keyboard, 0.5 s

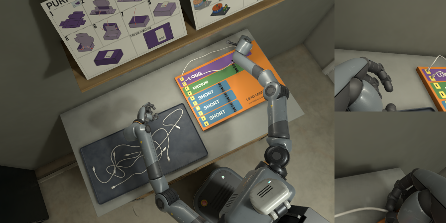R 365 1488 859, -11 99 5, 49 1 87, 0, tips 17 35 107, 24 50 109, 6 44 70, -13 40 62. L -136 1391 417, 72 64 25, 46 -17 -87, 9, tips 17 -29 108, 26 -65 109, 6 -44 75, -13 -40 67. Base. Camera 1508, -5 96 29, 100 5 0

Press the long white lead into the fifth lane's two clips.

R> r13 middle 0 0 -5 ring 0 1 -4
